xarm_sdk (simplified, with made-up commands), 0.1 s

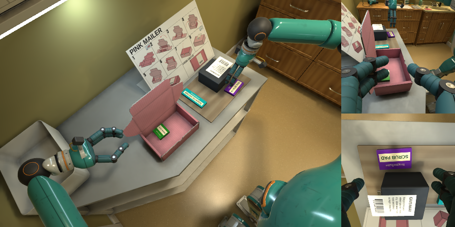R 531 -320 124, 9 1 -100, -11 99 0, 108, tips 0 -63 145, 12 62 147, -12 62 147. L 587 233 242, -20 -91 -36, -98 21 3, 29, tips 0 23 145, 12 -23 146, -12 -22 147. Base. Camera 291 210 792, 40 -25 -88, -68 -73 -10
right.set_servo_cartesian([531.4, -320.0, 124.2, 179.8, 5.5, -173.5])
right.set_gripper_position(728)
right.move_thumb(0.0, -63.3, 145.3)
right.move_index(11.5, 61.9, 146.5)
right.move_middle(-11.5, 61.7, 146.8)
left.set_servo_cartesian([586.6, 232.7, 241.8, 175.6, -68.9, -97.8])
left.set_gripper_position(192)
left.move_thumb(0.0, 23.3, 145.3)
left.move_index(11.5, -22.6, 146.4)
left.move_middle(-11.5, -22.1, 146.6)
base.move(0.0, 0.0, 0.0)

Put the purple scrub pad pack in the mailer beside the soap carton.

right.set_servo_cartesian([530.1, -327.8, 122.8, 179.8, 5.5, -172.8])
right.move_thumb(0.0, -62.5, 145.2)
right.move_index(11.5, 61.6, 146.2)
right.move_middle(-11.5, 61.8, 146.7)
left.set_servo_cartesian([586.8, 232.9, 241.3, 175.8, -68.9, -98.0])
left.move_thumb(0.0, 22.8, 145.5)
left.move_index(11.5, -22.1, 146.3)
left.move_middle(-11.5, -22.4, 146.7)
base.move(-0.1, -0.2, 0.0)
